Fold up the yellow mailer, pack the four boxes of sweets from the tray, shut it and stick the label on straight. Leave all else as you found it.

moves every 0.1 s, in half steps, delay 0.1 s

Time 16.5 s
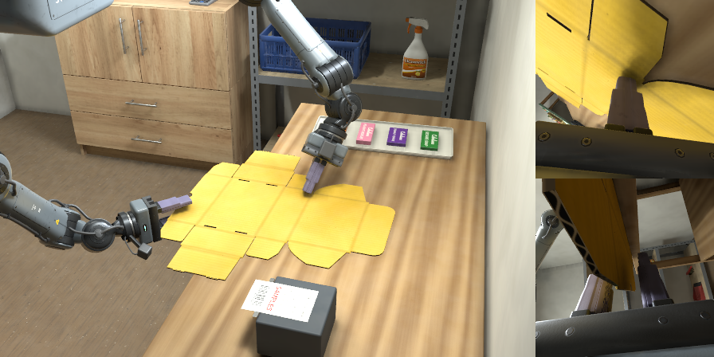C531 R451694545588500548500600500025e372630475 L519692555459577452591540487000e491583614

hold
hold
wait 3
R503472498505500518500
R507444496512500534500
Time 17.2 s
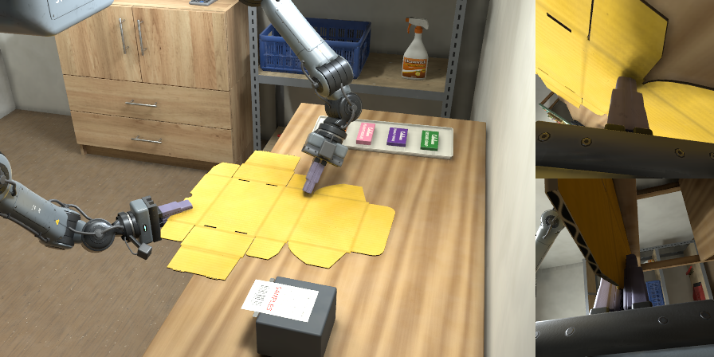C531 R451694545588500548500600500007e372630475 L519692555459577452591540487000e491583614

R513432490513498541500
R518432492513500541500
R524432494515500540500
R528436493515500540500 L498510501
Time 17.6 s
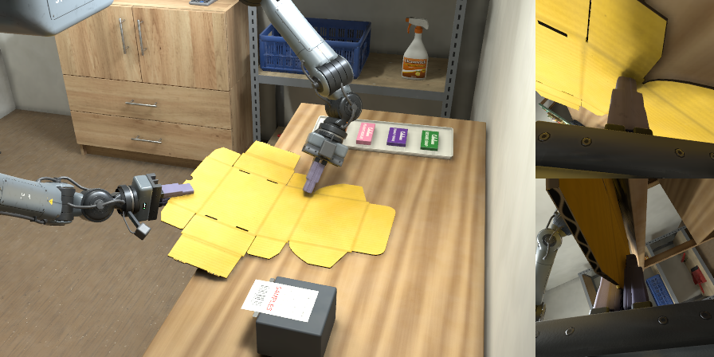C531 R453681544584521549471595509007e373620455 L519691555459577451591540487000e491583614

R536438491514500538500e529456445
R543442487514500538500e539456451
R548446487515500540500
R549448489513500541500
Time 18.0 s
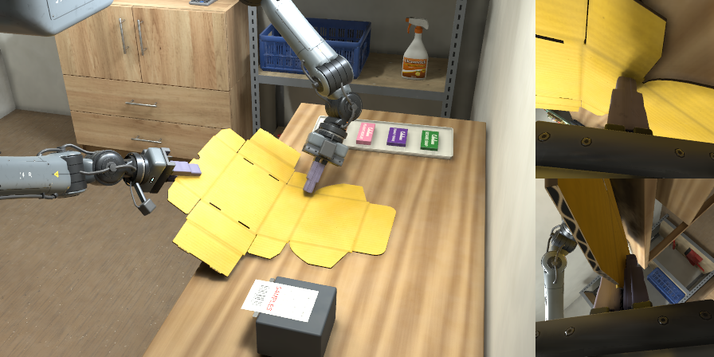C531 R459668542575539553444581519007e378610442 L519691555459577451591540487000e491583614

R551454488512500539500
R554460486515500540500
R556464485515500540500
R556466485515500540500
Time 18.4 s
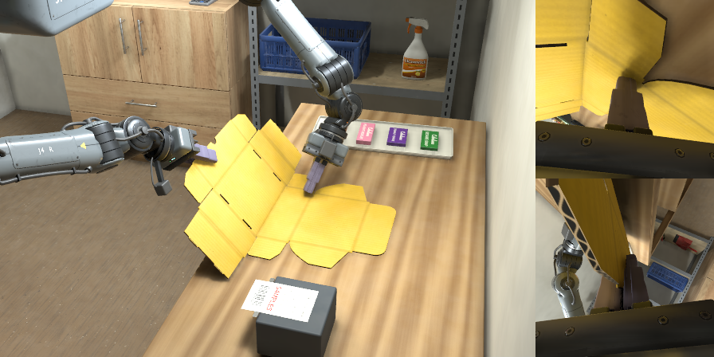C531 R468658539561555557423558527007e388600435 L519692555459577451591539487000e491583614

R558472484515500540500
R561478482513500541500
R561482482514500542500
R561486482514500542500e574476518
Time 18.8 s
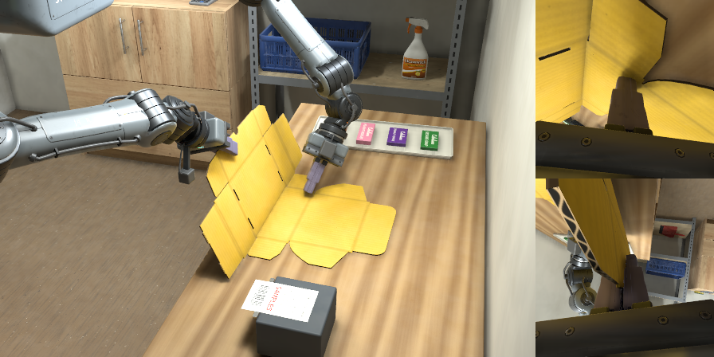C531 R480651535543564564410529531007e402593434 L519692555459577452591539487000e491583614

R563492481513500541500e575478524
R564498480513500541500
R563504481513500543500
R557506482512502539500
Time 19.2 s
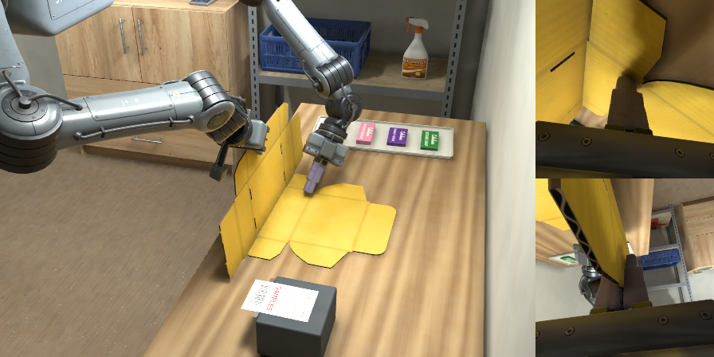C531 R493648530522567571405497532007e418589438 L519692555459577452591540487000e491583614

R534504490506502524500
R506504499501502506500
R471504509494500485500
R444504519489500467500 L500506504
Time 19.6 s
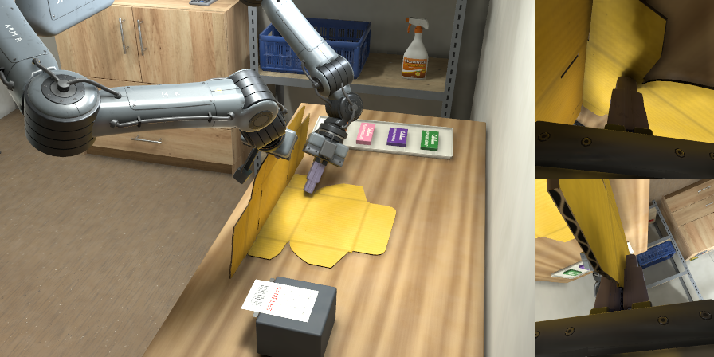C531 R501649528511565575408479532007e427587444 L519692555459577452591540487000e491583614

R429510524487500459500 L513492523503494501500
R423516527487500459500 L527478544503488505511
R421526526488500461500 L530478559505476513500
R417538528489498463500e423524481 L519488551507464521521
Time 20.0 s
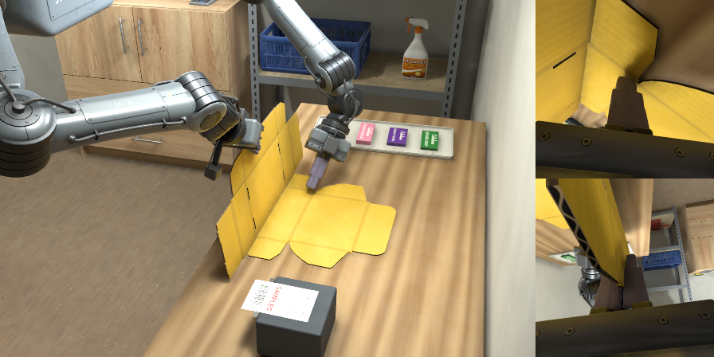C531 R487649532530567568406509532007e411591436 L522689559460577451591541491000e492582617

R419552527490498465500e427528492 L512496551509458525500
R426564523490498466500 L517496552507456526531
R436570520490498469500 L520496553507456526500
R442578516490498469500 L517498550507456526539
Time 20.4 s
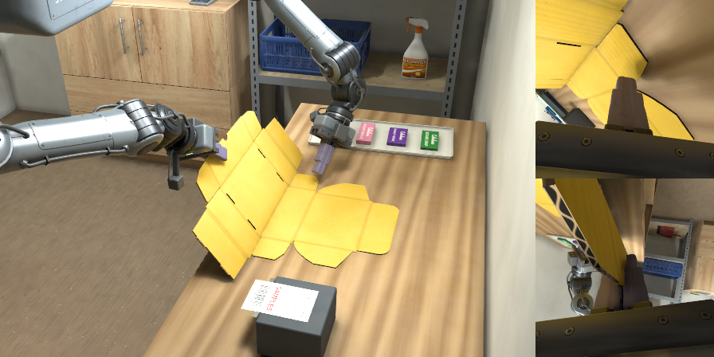C531 R470658538547562563412538529007e395597434 L526687571463573443580556520002e491583626

R449586512489498467500 L517496550507456526500
R457590510487498468500 L518496554509456525520
R467592507486500467500 L518498554509456525500
R475586505486500467500 L517498552507458526509
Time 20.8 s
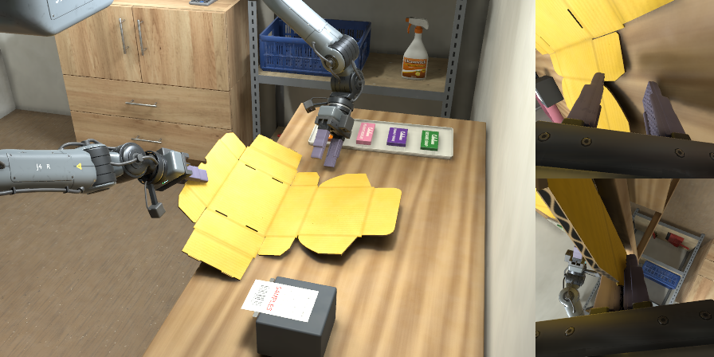C531 R460675541561552560425561524007e383607440 L530686582469571436556568548051e489585635

R485556502488500479500 L517498552507458526500e490502535
L517498548506458524500e488502536
L511498528503474514500
L504500507
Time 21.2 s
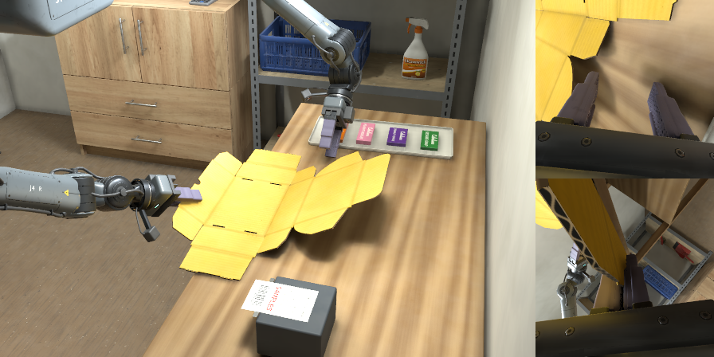C531 R456686542570543557437575520007e379614447 L534686594478570432524572565060e486586642

hold
R499504498
hold
hold
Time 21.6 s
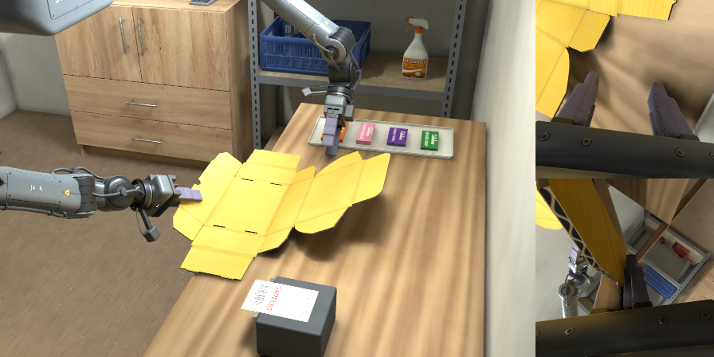C531 R457686542569544557437575519007e379613447 L535686595479569431520572566060e486586643

hold
L499500498
hold
L499500498
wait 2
L481502462
L462500427500498500500
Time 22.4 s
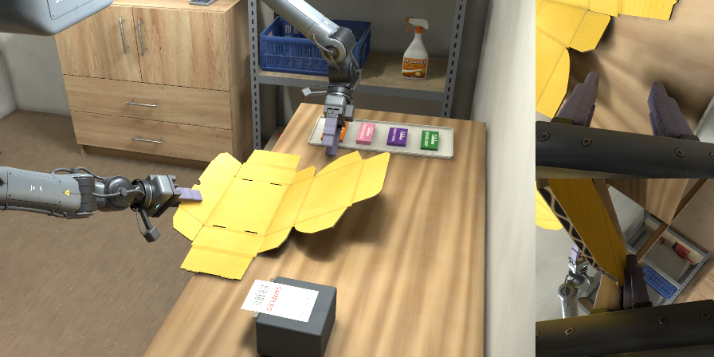C531 R456686542569544557437575520007e379614447 L535686594479569431520572566060e486586643

L460500419
L467500432500498500500
L475502438
L477502446
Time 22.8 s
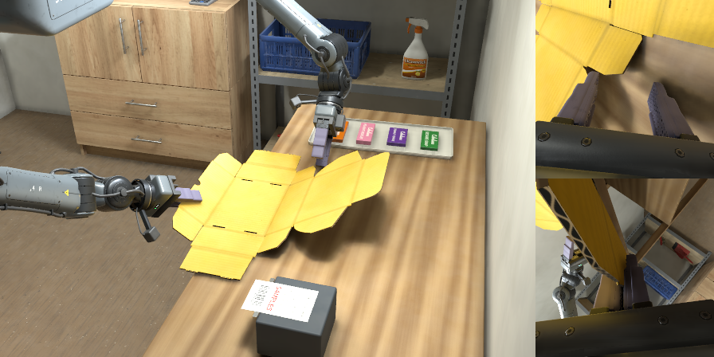C531 R456686542569544557437575520007e379614447 L527686579479569431520572567060e484587647

L475494455499498498500
L467486466500496496500
L457474485498492492500
R499500503 L453462494496486489500e462486585
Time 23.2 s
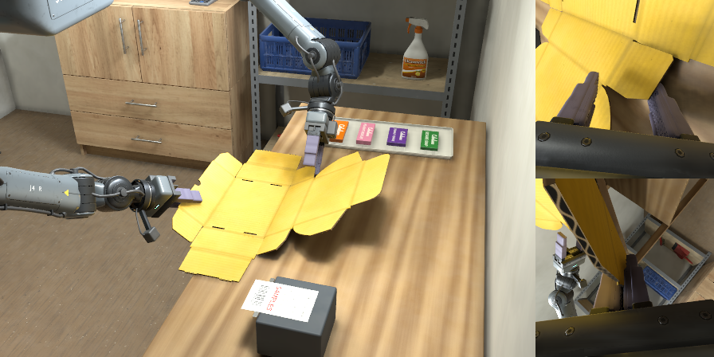C531 R456686542570544557437575519007e379613447 L521685569482570431520572567060e482589650

L453460494495484487500
L455462481494484485500
L461470462495482482500
L466480448495480482500
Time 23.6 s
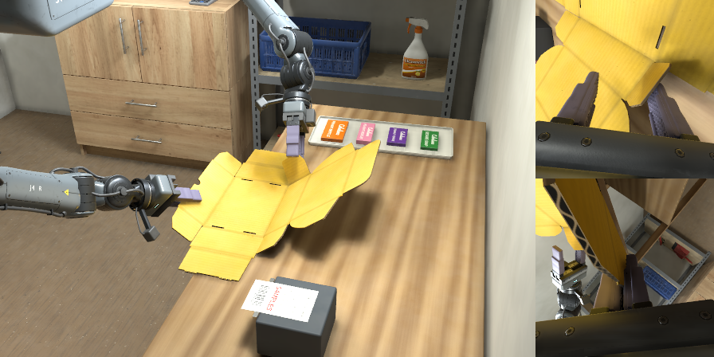C531 R456686542569544557436575519007e379614446 L512677567495569428520572567060e473587667

L479494441494482485500
L490506441493486488500
L498506460495492491500
L502504487
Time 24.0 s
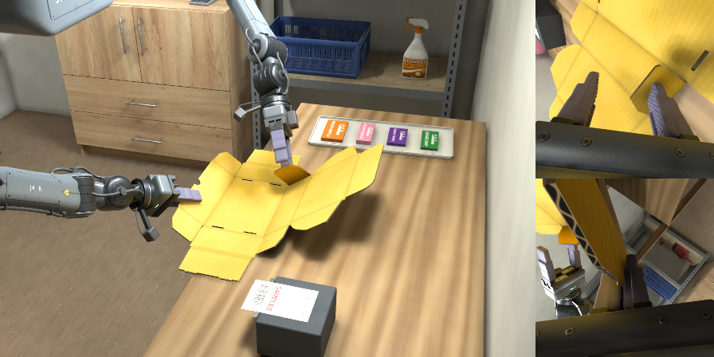C531 R456686542569544557437575519007e379614447 L506674556513566426519572567060e469592667

L515504531502504503500
L528506567503510510500
L536506585504514511500e509462520
L525506587504516511482
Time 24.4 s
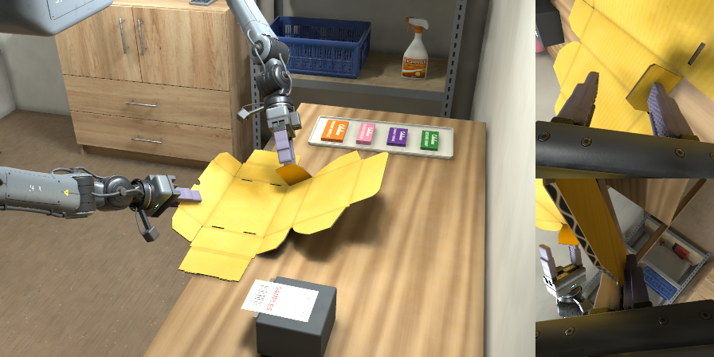C531 R456686542569544557437575519007e379614447 L508675557514565426519572567060e469591668

L485512579501520506500
L437522576499526498464
L415528573499528494500
L416526572499526494460
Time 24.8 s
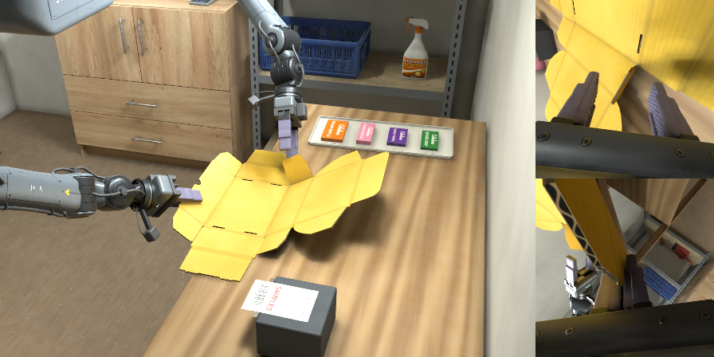C531 R457686542569544557437575519007e379613447 L506678578498567426527572564057e468585674

L415526570499522494460
L415526565499514494472e468480536
L414530550499496498500e462486535
L418534534498476501500e452496533
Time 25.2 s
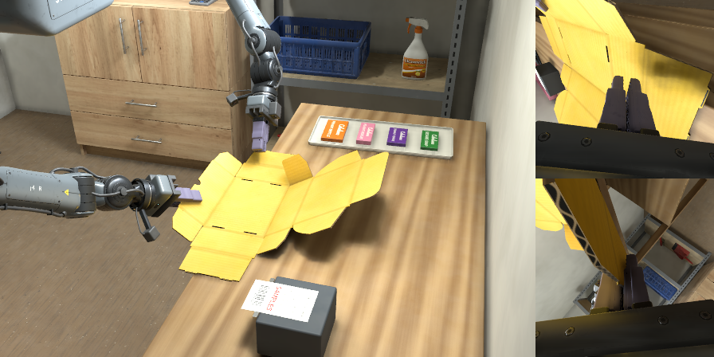C531 R456686542570544557437575519007e379614447 L488684593490567426540571558000e460580683

L427534517499460503500
L444526502498454505500
L473508472499470503500
L501490444501490502500
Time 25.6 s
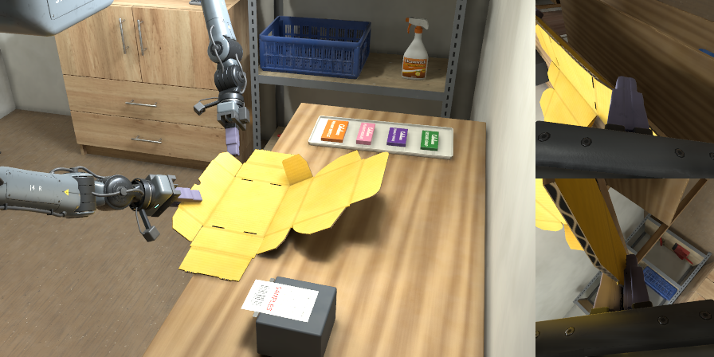C531 R456686542570544557437575519007e379614447 L472691598507566425523572566000e450581689

L525472443501502502500
L532458450500506504500
L525458443499510507500
L520466441500510509500
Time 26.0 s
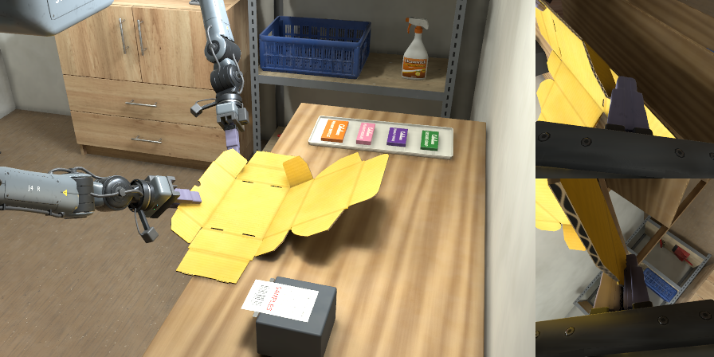C531 R456686541570545556437575520007e378613447 L475686588509567426519571567000e453583687

R500500500501498502500 L504478434501510511500
R498502501 L489492435502510508500e533522465
L473506439502510508500
L466516450502508508500
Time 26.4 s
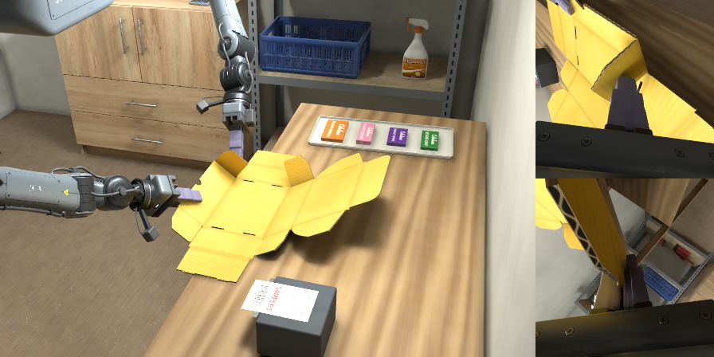C531 R456686542570544556437575520007e378614447 L476681574499568427519572567000e459586681

L475514471
L490506494
L518488529499494494500
R501500502 L537474559498486488500
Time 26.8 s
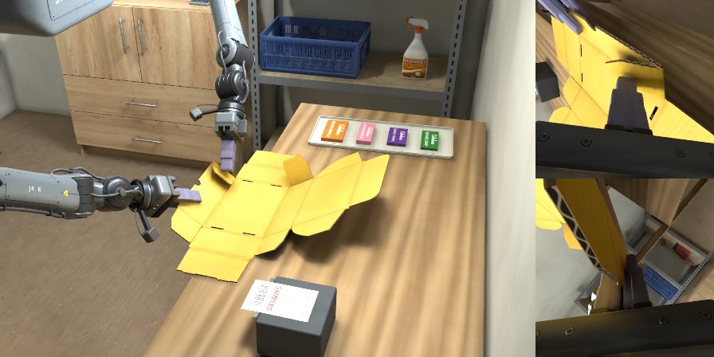C531 R456686542570544557437575520007e378614447 L471683567494569428519572567000e461590677

L537482578497488490500
L525496578
L515500547499500498500
L504500516
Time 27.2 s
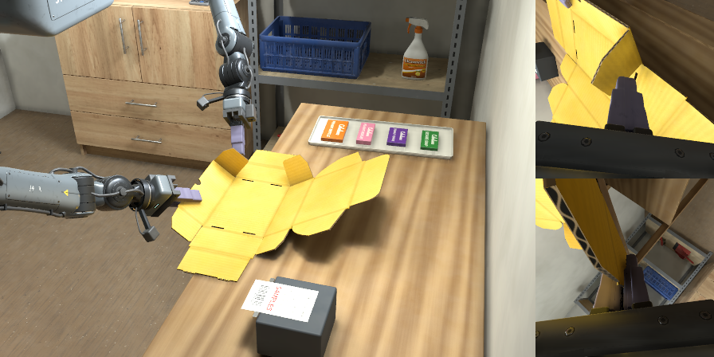C531 R456686542570544557437575520007e378614447 L479680582503568426519572567000e456582686

hold
hold
hold
L511514549489488492500
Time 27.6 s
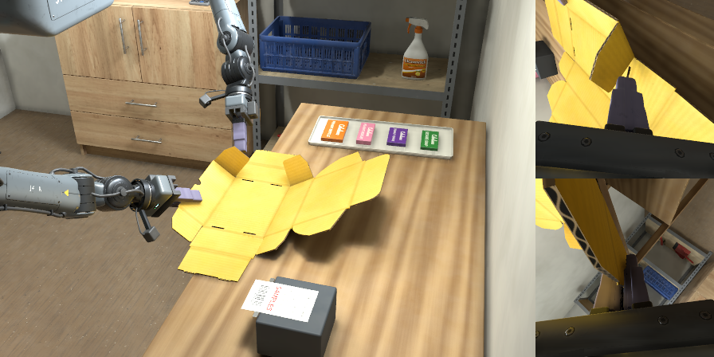C531 R456686542570544557437575520007e379614447 L479680584503567426519572567000e455581686

L524528597478474485500
L525534623477470483500
L528532617480474484500e472506511
L536540597494488490500
